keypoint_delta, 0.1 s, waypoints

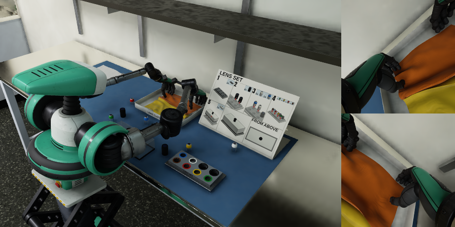R 133 885 1422, -2 100 7, 57 -5 82, 50, tips 15 13 125, 21 78 125, 4 78 125, -13 79 122, -28 80 110. L -17 886 1540, 5 100 -2, -75 2 -66, 35, tips 16 -24 123, 21 -71 125, 4 -76 125, -12 -71 122, -28 -73 109. Base. Camera 906, 0 55 83, 100 0 0

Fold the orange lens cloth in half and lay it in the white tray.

R499503500506500506501498499t500503499i500500500m500500500r500500500l500500500 L499501501505500503498500497t500501501i500501500m500503500r500504500l500504500 B500499500
